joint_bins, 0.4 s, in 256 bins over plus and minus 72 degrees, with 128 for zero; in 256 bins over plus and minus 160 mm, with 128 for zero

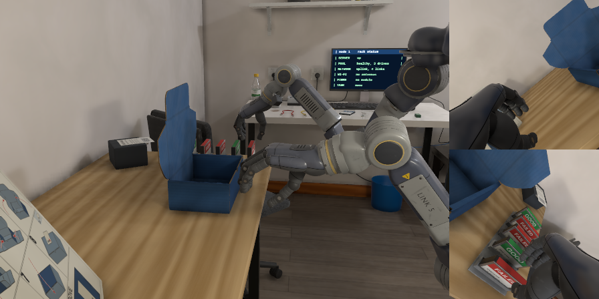R joints 32 41 -11 94 9 -94 -23, 543 -404 903, 1 -26 -97, 100 1 1, 38, tips 15 20 125, 21 74 125, 4 73 125, -13 74 121, -27 76 109. L joints 40 6 -24 136 26 -75 -15, 454 211 952, 53 -9 -85, -83 15 -53, 38, tips 15 -20 125, 21 -73 125, 4 -73 125, -12 -74 122, -27 -76 109. Torso joints 501. Base. Camera 391 929 1238, 17 -95 -27, -98 -17 -1

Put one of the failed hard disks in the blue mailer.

128 120 127 127 126 137 128 69 128 133 128 128 122 128 128 122 128 128 122 128 128 122 128 128 128 128 128 128 128 128 101 128 128 128 128 128 128 128 128 128 128 128 128 128 128 128 128 128 128 128
